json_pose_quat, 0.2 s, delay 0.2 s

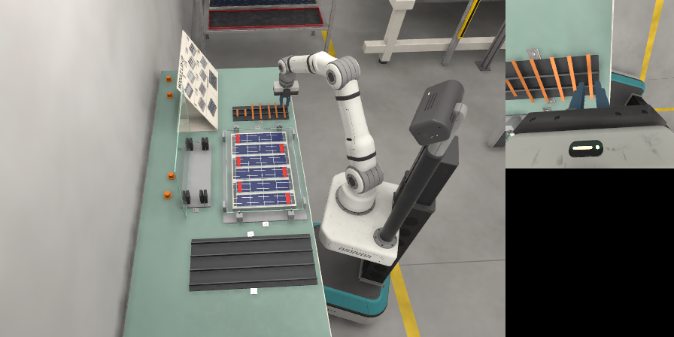R 469 -377 52, 0 1 -100, -93 -36 -1, 18. Base. Camera 203 972 1322, 18 -58 -79, -95 -30 0
{"arm": {"position": [0.469, -0.377, 0.052], "rotation": [0.006, -0.825, 0.565, 0.002], "gripper": 0.018}, "base": [0.000, 0.000, 0.000]}

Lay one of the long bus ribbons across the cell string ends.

{"arm": {"position": [0.469, -0.379, 0.049], "rotation": [0.004, -0.823, 0.568, 0.002]}}
